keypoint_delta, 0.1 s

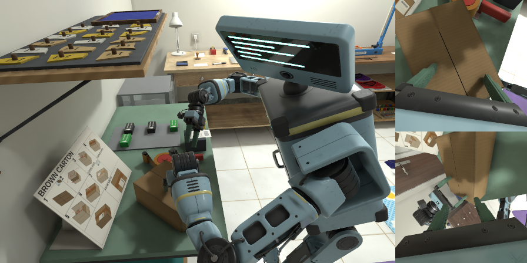R -50 584 888, -17 63 -75, 34 76 56, 60. L -87 683 739, -12 87 47, 97 0 25, 109. Base. Camera 802, -2 51 86, 100 4 0

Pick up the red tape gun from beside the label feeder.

R471516514538557524528527559 L497508499506502498497502496 B500500500
